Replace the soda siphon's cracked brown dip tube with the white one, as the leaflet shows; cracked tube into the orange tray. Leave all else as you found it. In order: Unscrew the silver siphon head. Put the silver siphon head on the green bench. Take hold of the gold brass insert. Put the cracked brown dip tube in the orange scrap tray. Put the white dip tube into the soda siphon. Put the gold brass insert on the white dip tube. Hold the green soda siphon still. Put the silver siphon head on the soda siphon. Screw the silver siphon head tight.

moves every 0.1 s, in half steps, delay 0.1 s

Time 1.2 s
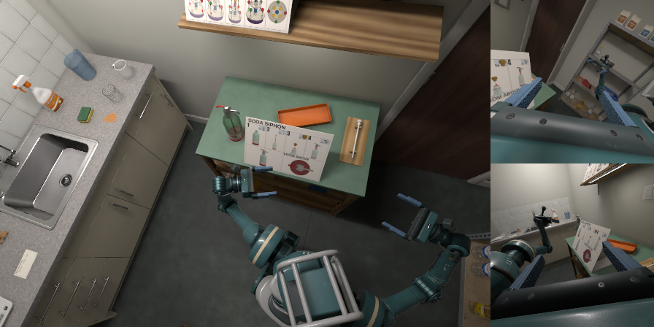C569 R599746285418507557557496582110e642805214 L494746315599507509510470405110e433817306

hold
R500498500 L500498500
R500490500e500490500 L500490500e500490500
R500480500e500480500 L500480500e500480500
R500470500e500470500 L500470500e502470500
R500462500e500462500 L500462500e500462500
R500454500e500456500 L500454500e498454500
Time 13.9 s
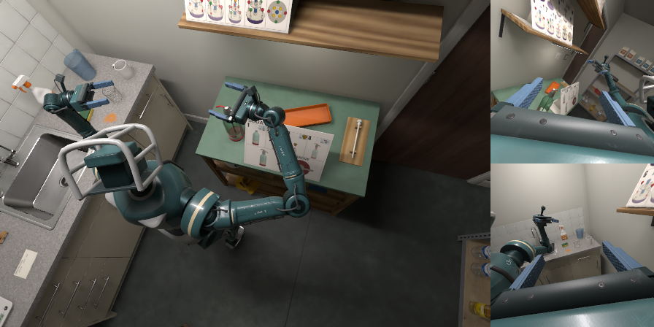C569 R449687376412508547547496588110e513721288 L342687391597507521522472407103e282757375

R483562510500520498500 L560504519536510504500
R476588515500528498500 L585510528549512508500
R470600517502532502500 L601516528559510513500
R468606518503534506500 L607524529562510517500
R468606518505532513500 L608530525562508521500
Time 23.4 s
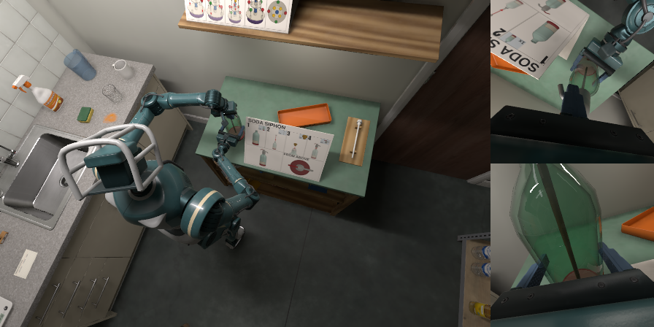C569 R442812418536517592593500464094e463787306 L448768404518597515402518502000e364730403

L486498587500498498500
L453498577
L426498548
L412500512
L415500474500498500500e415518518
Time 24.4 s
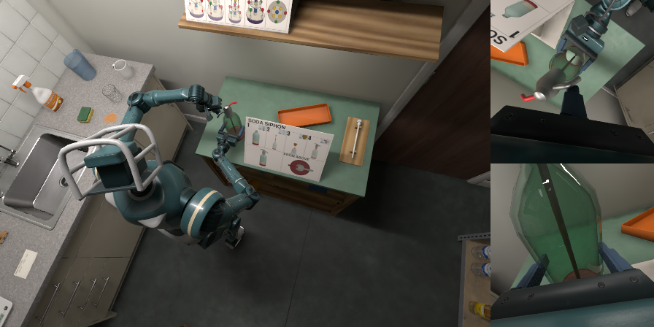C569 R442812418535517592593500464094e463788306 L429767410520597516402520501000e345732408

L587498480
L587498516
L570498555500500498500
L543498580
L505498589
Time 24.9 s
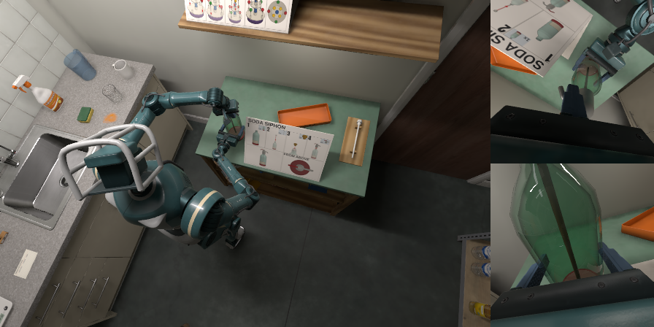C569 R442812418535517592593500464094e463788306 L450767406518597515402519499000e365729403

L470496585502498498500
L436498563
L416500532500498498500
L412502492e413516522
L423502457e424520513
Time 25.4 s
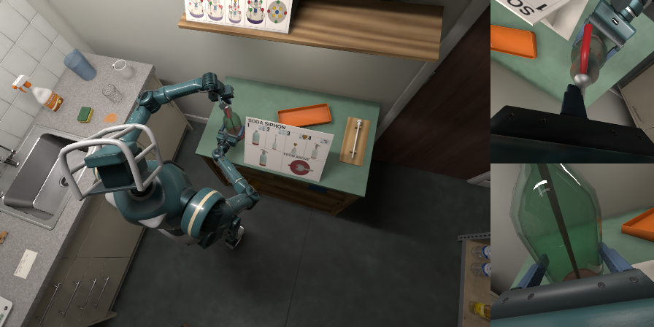C569 R442812418535517592593500464094e463788306 L443767423519597515402520499000e355728406

L450502426
L484500412498498502500
L524500414
L555500430
L566500455
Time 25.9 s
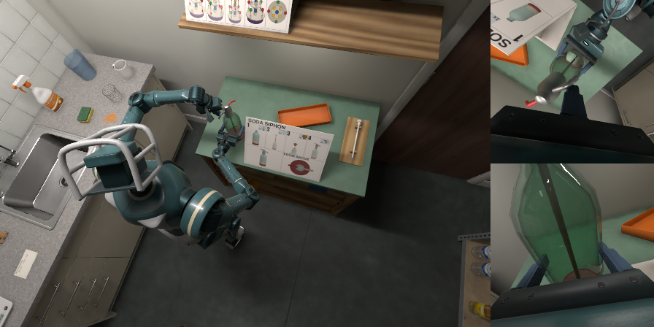C569 R442812418535517592593500464094e463787306 L431767406519597516402520497000e347732408

L560496483
L541472497495500505500
L520448504491500511540
L502436520488498515540
L487444539486498516540
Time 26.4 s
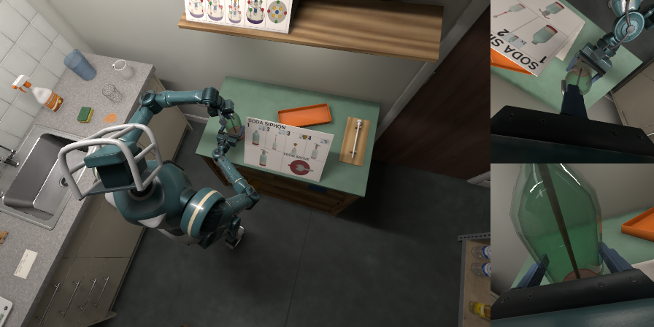C569 R442812418535517592593500464094e463787306 L443761400514598512401515496003e363727404

L483462554486500516540e515452494
L485480559488500517537e517454492
L491490539493500509500e509470495
L498498514
L500502502500500500500
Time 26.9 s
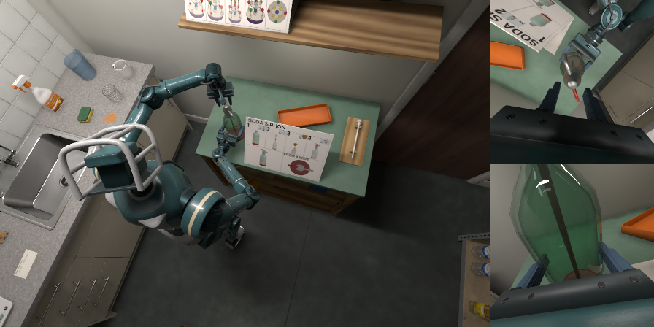C569 R442812418535517592593500464094e463787306 L440752411500600501400500495043e367715402

hold
L502506500
L502530500500496500500
L500558500500492500500
L498574502
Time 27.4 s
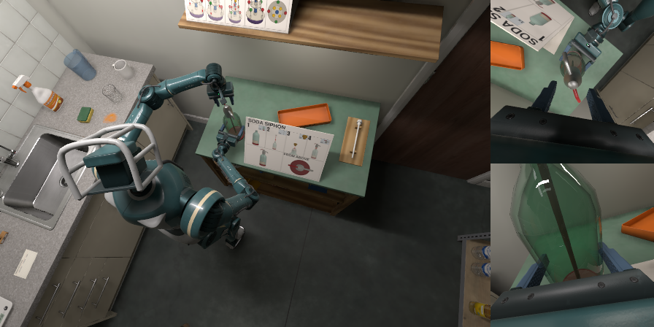C569 R442812418536517592593500464094e463787306 L440753412500600500400500495058e367717402

L500574502
L500558500
L500536500500500500474
L500516500
L500506500
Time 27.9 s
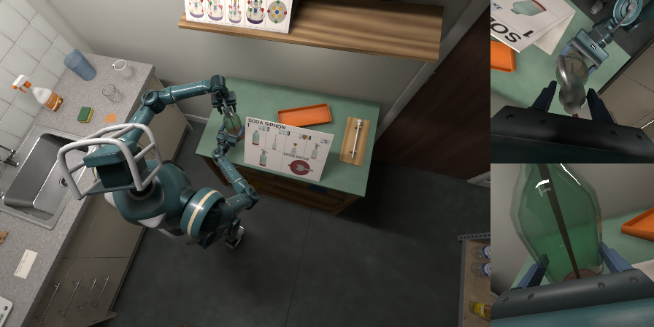C569 R442812418536517592593500464094e463787306 L440771412500600500400500491056e366725403

hold
hold
hold
L500500500500492500500
L500500500500456500500
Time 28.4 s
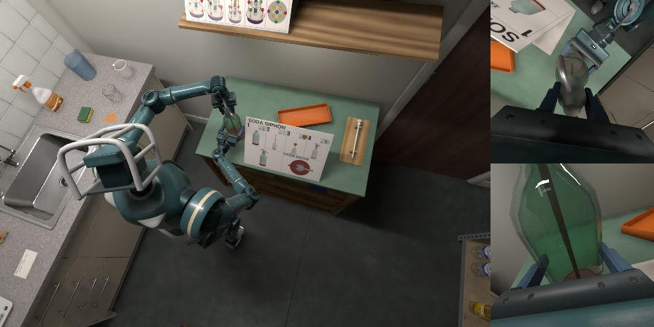C569 R442812418536517592593500464094e463787306 L440772412500600500400500491043e365725403

L500498500500418500500
L500496500500400500500
L500494500500402500500
L500494500500424500500
L500494500500450500500
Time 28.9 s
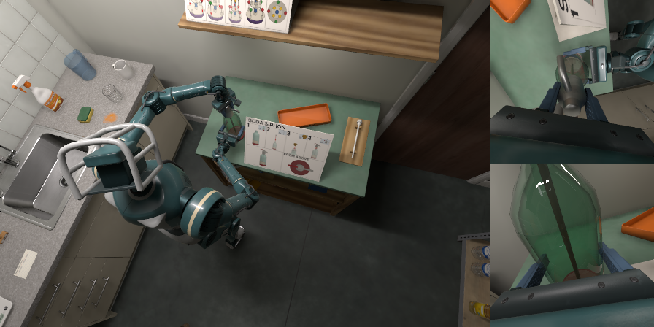C569 R442812418536517592593500464094e463787306 L440771412500600500434500425043e366726403

L500498500500474500500
hold
hold
L500492500500500500500
L500480500
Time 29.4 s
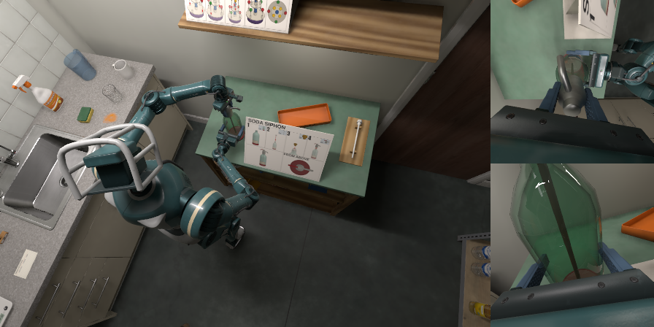C569 R442812418536517592593500464094e463787306 L440771412500600500448500415043e366726403

L502464500
L502452500
L500450500
R500502500500500500516 L498456502500498498500
L487474505500492498500
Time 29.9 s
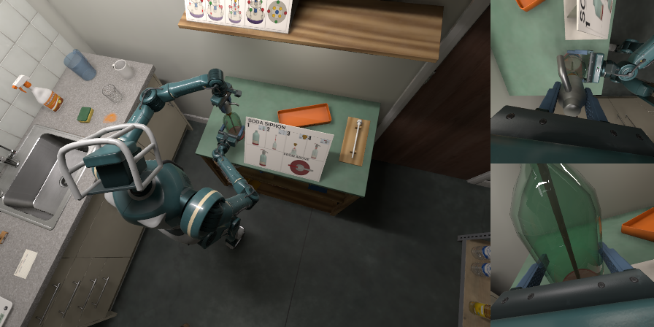C569 R442812418536517592593500464094e463787306 L440760412500600500448500415043e367721403

R500498500 L477492509500486498500
L462520512498478496500
R498498498 L450548514496472496500
R495498489 L440574515497466496500
R489496475 L436588515498462498500
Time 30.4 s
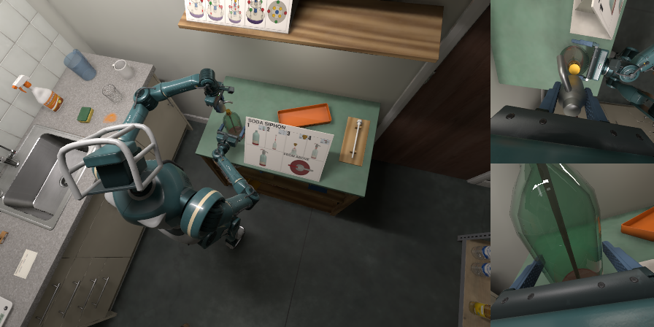C569 R442812417536517592593500464110e463787306 L431765415504600500466501406043e357723406

R482490451 L438596511498460500500e429558506
R476486431 L441600507498460500500e438562499
R471486424 L443602505500464502500e444552495
R472486428 L445600504500466504500e453548490
R481492443 L450604500500468504500e459548487
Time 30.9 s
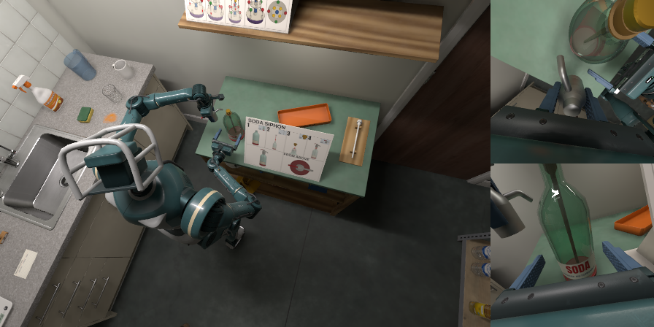C569 R436809402535517592593500464110e465790296 L415792418504600500502500400043e339738407

R488494464 L452604496500468504500e463542486
R494496483 L454602495500472504500
L458596495502478504500
L470578496502486502500
L482558498500492500500
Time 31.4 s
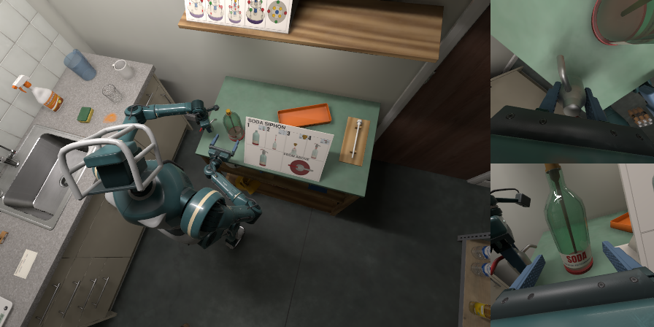C569 R434808395535517592593500464110e466791291 L403819417500600500527500404043e330750403

L492544499
L498534500
L502522500
L500512500
hold
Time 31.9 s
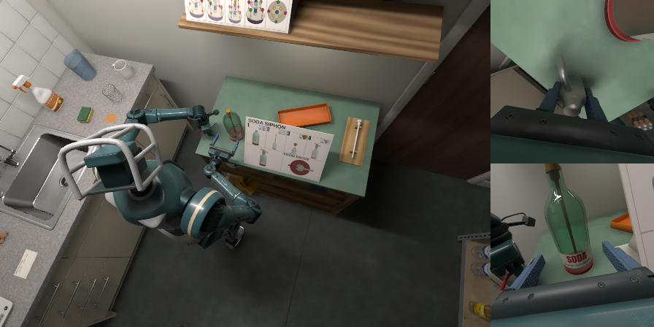C569 R434808395536517592593500464110e466791291 L401829417500600500529500404043e330755401

L500504500500500500519
hold
hold
hold
hold
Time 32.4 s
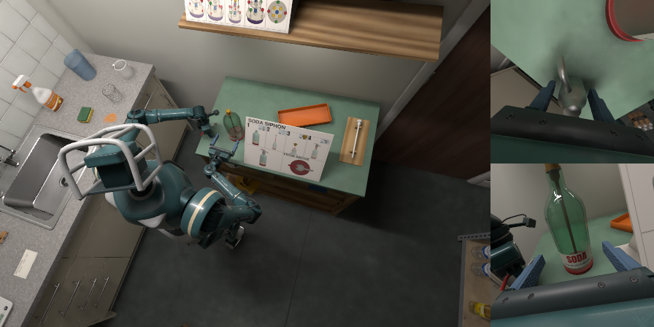C569 R434808395536517592593500464110e466791291 L401830417500600500529500404062e330755401

hold
R495494489498500502460 L500490500
R494484483494500501460 L500476500
R497468490490500501460 L500456500
R504450502482502502460 L500442500
R512432522473500503460 L502434500
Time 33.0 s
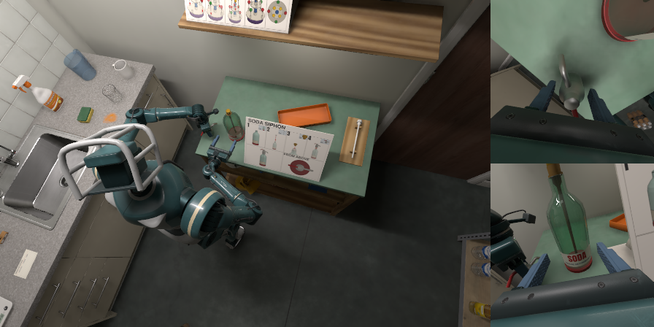C569 R433804393535521591593499464086e466791290 L401825417500600500529500404062e329753402

R514418536467496504465 L502436498
R515410542463494504500 L500452500
R513410544461490505500 L498472500
R513410544459486507500 L500488500
R513410544460484511500
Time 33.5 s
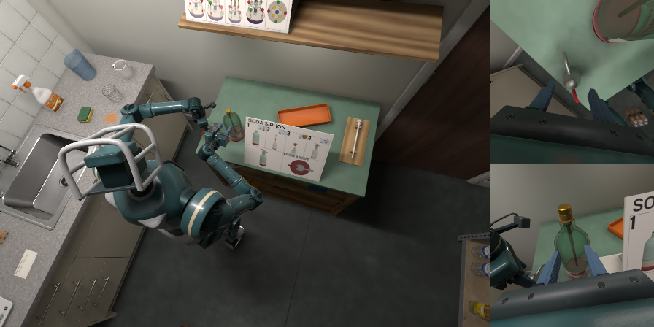C569 R437782402531549582595492469042e468784308 L401810417500600500529500404062e327748404

R511418542464482516500
R511432540468482516500
R511452529478486514500 L500500500
R508470521487492510500e509464529
R503488510493496507500e508478515
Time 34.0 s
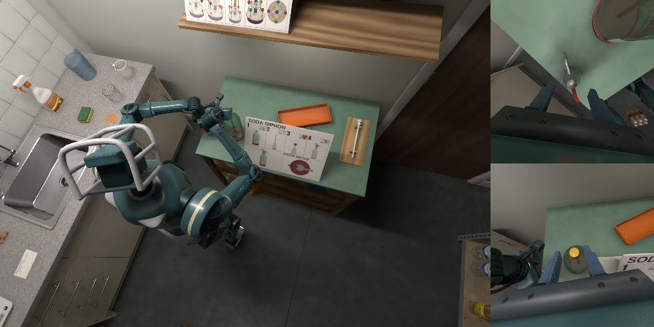C569 R440762413512574566599498485042e468768330 L401810417500600500529500404062e327747404

hold
hold
hold
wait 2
R502502500
hold
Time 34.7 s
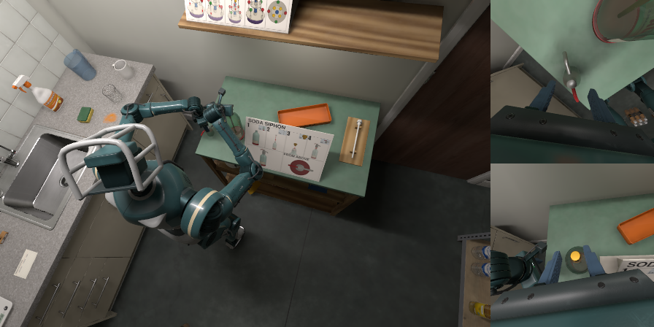C569 R440760414508577564599501487042e469765331 L401810417500600500529500404062e327747404

hold
hold
R500512504500500498494
R501526508
R503534508500500500496
R502534502
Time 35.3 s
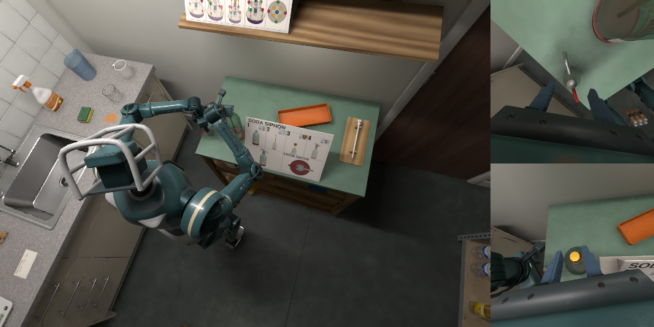C569 R441763415509577564599500487036e469766330 L401810417500600500529500404062e327748404

R500526500
R500516500
hold
hold
R500500500500500500494
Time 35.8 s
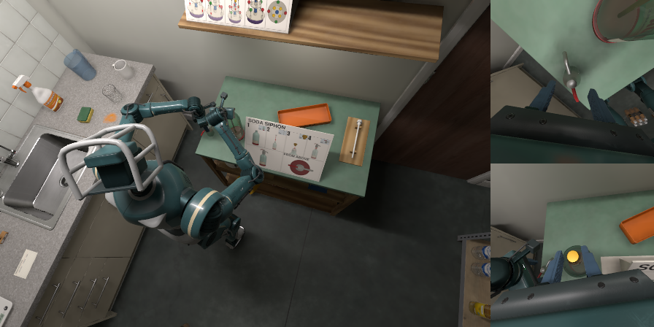C569 R441769415508577564599500487034e470769328 L401810417500600500529500404062e327748404

hold
R500500500500500500494
hold
R500500500500500500494
hold
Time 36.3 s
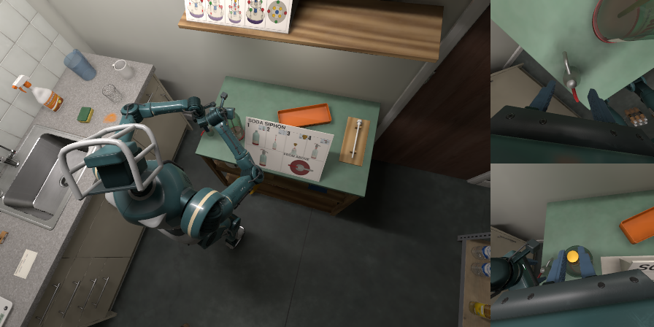C569 R441769415509577564599500487023e470769328 L401810417500600500529500404062e327748404

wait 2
R500500500500500500494
R500498500 L502498500500500498494
R500494500 L508490501501500492500
R500486500 L518478500504502484494
R498476500 L535460496505502472494
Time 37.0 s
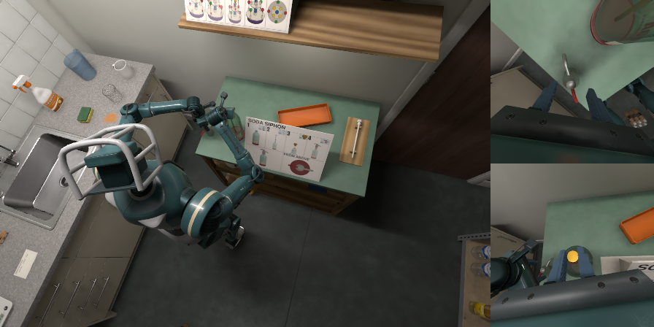C569 R441769415509577564599500487021e470769328 L403808417504600501529500404056e326747404

R500466500 L549440496509502461500
R502462498 L559426493510504453494
R503464494500500498500 L564420489510504451500
R514464486502500498500 L564416485510504451500
R527464473504500498500e538482488 L564412485512504451500
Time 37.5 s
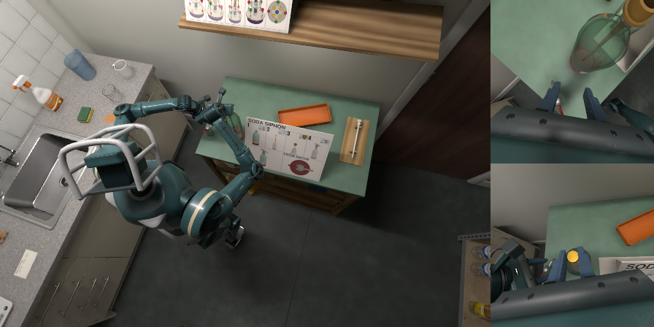C569 R441760414509576564599499487021e470764331 L417790415542590508525497403044e319746403

R550470452508500497500e571480462 L562412487514504449500
R566478435510500497500e584488435 L562412487514504449500
R577478427510498499500e576500420 L557418491514504453500
R581476425512498499500e565508411 L551426494513506457500
R581472427514498500500e557508406 L536448498510504467500
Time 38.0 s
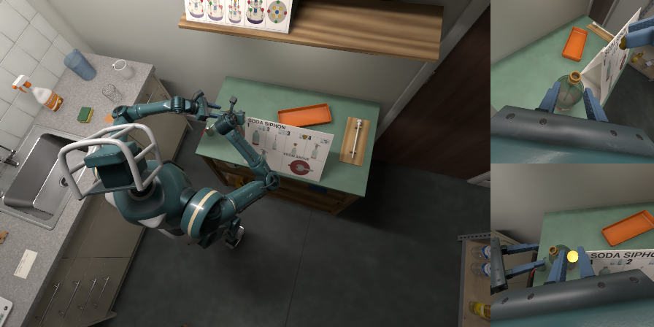C569 R458751399510570571599499487021e487762319 L433767412578561515520498402044e316747402

R581468431514500502500e552502403 L522466499507502479500
R578466433512500501500e544496404 L510484499503502490500
R574468440512500499500e535492408 L504496500
R554476456508500499500e522492430
R533486474504500498500 L500500500
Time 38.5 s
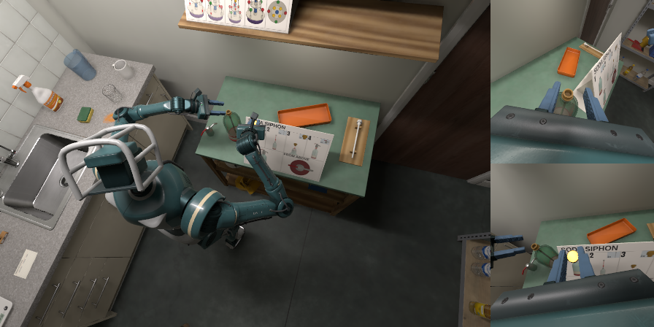C569 R478743381510560579599500488021e500762293 L438760412586549516518500402044e316750401

R516494488
hold
hold
hold
L506510503500500500494
L511520505502500498500
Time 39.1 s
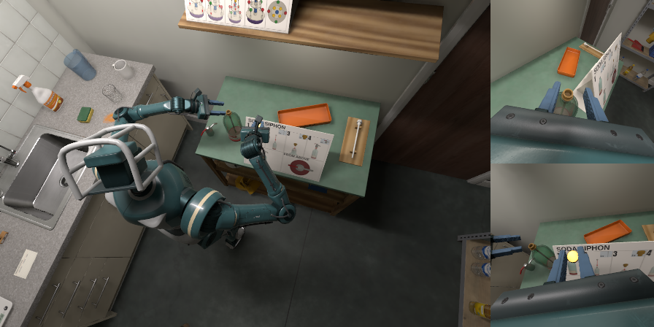C569 R481742378510560580599500488021e502761287 L438760412586549516518500402044e316749401

L517530506
L517536506
L516532504
L512526503
L508518501
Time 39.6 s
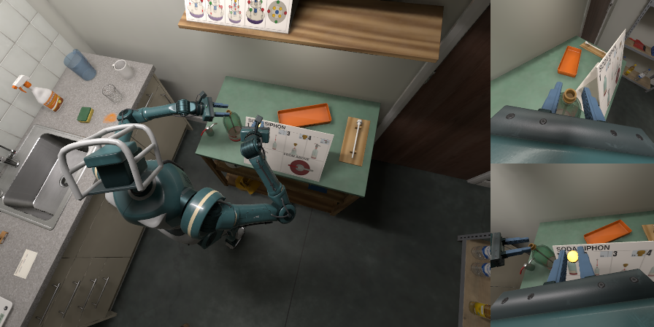C569 R481742378510560580599500488021e502761287 L442768413586548516518501402038e320754400

L504510500500500500497
hold
hold
L500500500500500500494
hold
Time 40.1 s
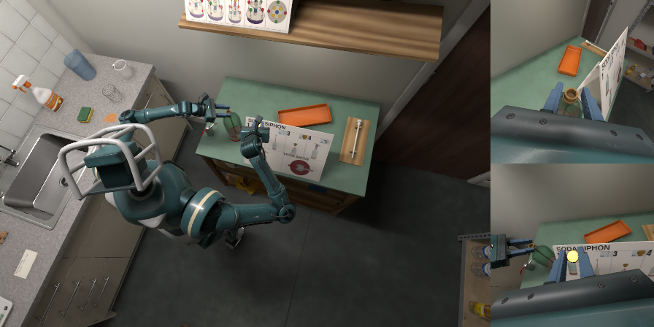C569 R481742378510560580599500488021e502761287 L443770413586548516518501402035e320755400

L500500500500500500494
hold
L500500500500500500494
hold
hold
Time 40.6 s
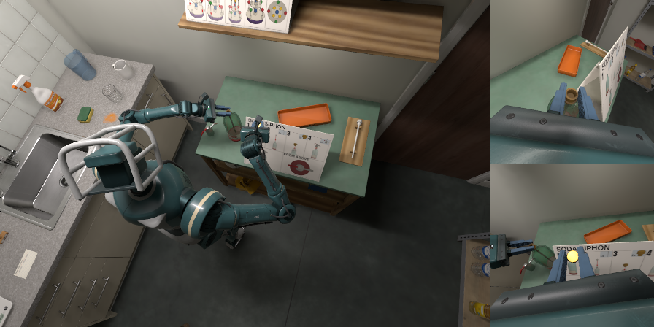C569 R481742378510560580599500488021e502761287 L443770413586548516518501402021e321755400

hold
L500494500500500500494
L500486500
L500474500
L500464500
L500450500e504472515
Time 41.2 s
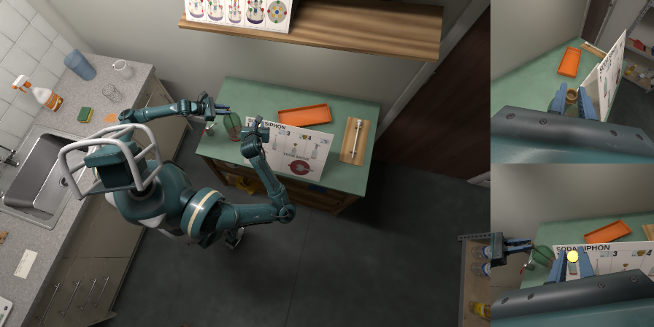C569 R481742378510560580599500488021e502761287 L443767413586548516518501402021e321754400

L500434502e506464517
L500416502e512458518
L502400500e516456518
L502396498e520450518
L502396500e522450517
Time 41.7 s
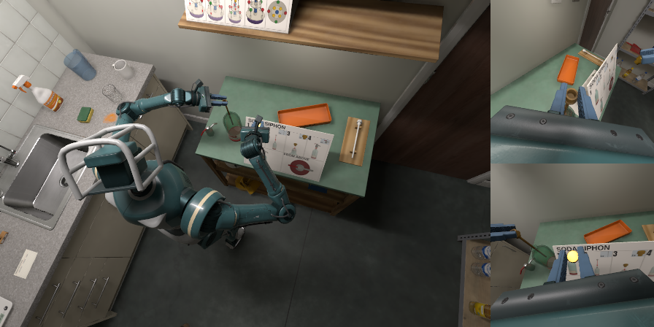C569 R481742378510560580599500488021e502761287 L443745413586548516518501402021e323744405

L500396502e522446515
L500398502e523444513
L500402500500498500500
L500410500
L496428502504500500500
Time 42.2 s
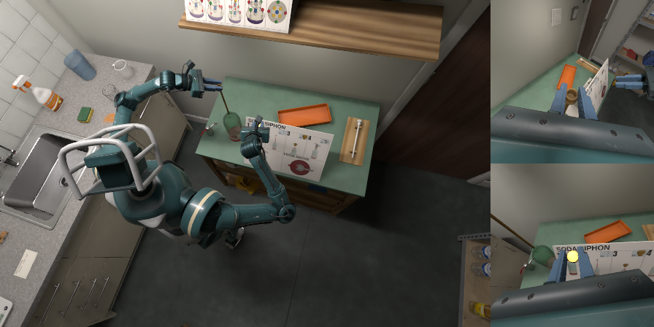C569 R481742378510560580599500488021e502761287 L443717413586549517519501402021e329730409

L490454503510502503500
L475488503521504509500
L459518503533506514500
L439540503550512520500
L425554503563518526500
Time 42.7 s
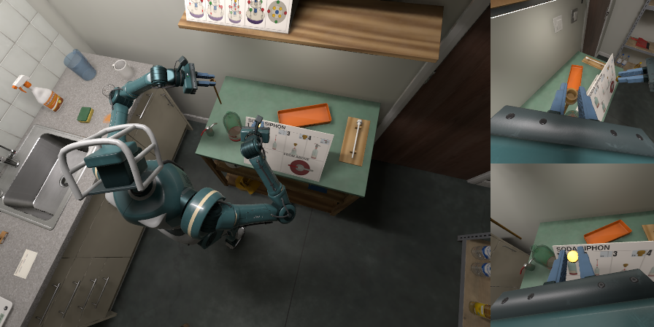C569 R481742378510560580599500488021e502761287 L436712414583551524514522403021e327723409

L419554504567522528500
L423546505563522530500
L441530503546516524500
L463520504528510515500
L484510502513504508500
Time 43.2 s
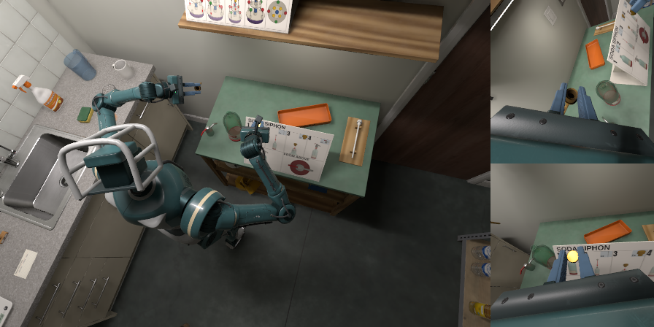C569 R481742378510560580599500488021e502761287 L418723415576552538490568427021e307724404

hold
hold
hold
B500499499
B501497497
B502496495
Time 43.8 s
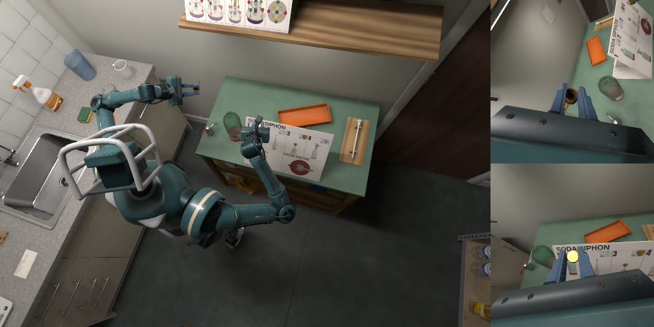C569 R481742378510560580599500488021e502761287 L416724415575553540486571431021e305724403

hold
hold
B500499499
B501497497
B501496495
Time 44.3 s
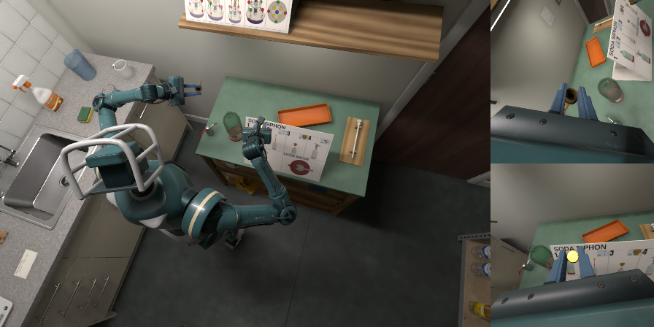C569 R483742377511560579599500487021e503761286 L418724415576552539486571431021e308724404

R502500500502500502500 B502496495
B502495494
R498500500500500500500 B503494493
R502500500 B503493492
B503493491
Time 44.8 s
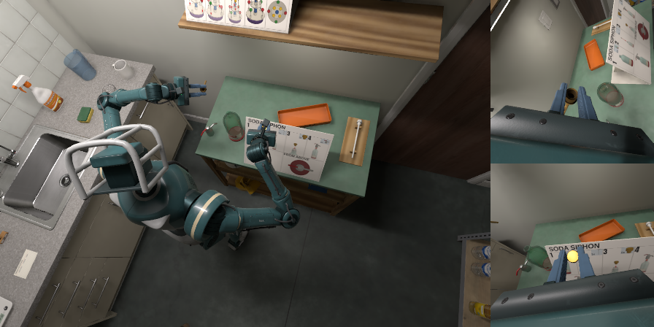C569 R488742374512559580599500484021e506761282 L425724413577553537484571432021e313724405

R500500500 B503492490
B503492490
B503491489
B504490488
B504490488
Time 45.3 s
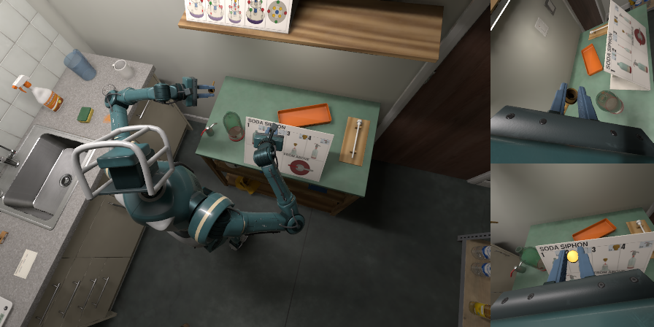C569 R496742370515559579598500481021e510761277 L433724411578553534482571432021e322724407

B504491489
B504491488
B504490488
B504490488
B504490489
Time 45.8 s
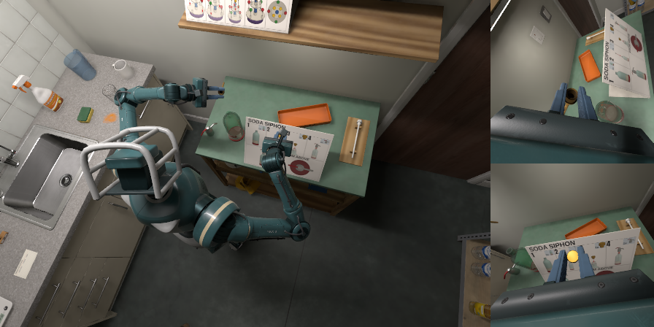C569 R506742363519559578597500476021e515761270 L445724408579553530478571433021e333724409

B503491489
B503491489
B503492490
B504492491
B503493491
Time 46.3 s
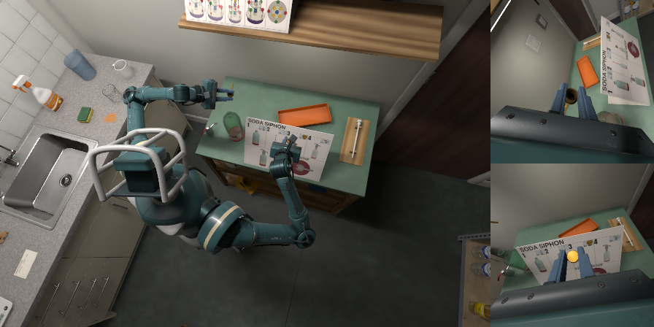C569 R514742357522559577596501472021e519761264 L455724404581553527476571434021e343724410

B503493492
B502494493
B502495494
B501496495
B501497496
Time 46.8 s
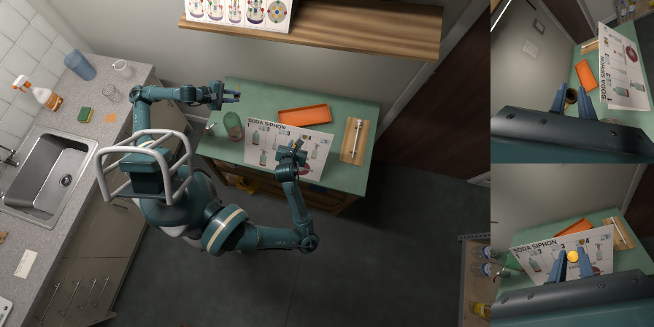C569 R519742353524559577595501469021e522761260 L462724401581553525474571435021e350724410

B501498497
hold
hold
hold
B500499499
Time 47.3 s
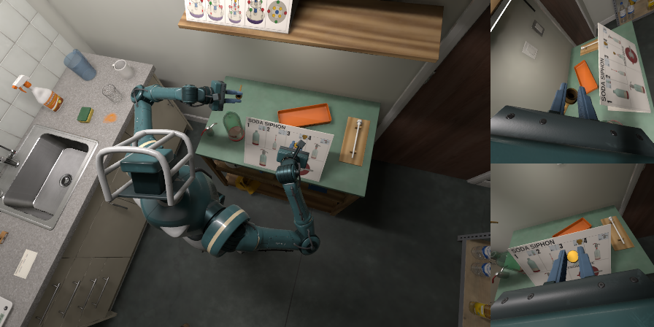C569 R520742352525559577595500469021e522761258 L463724401582553524473571435021e352724410

hold
B501498498
hold
B501498498
B501498497
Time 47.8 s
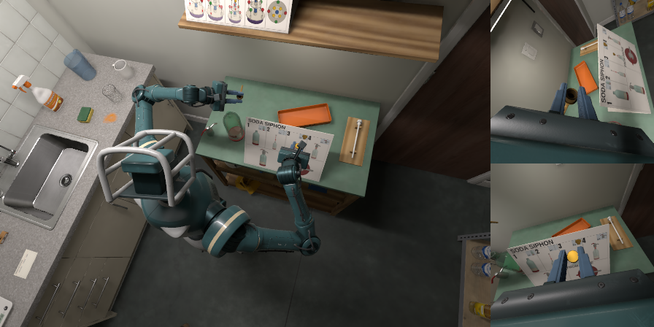C569 R521742351525559576595501468021e523761257 L464725400582553524473571435021e353724410

B501497496
B501497496
B501497497
B502497496
B502496496
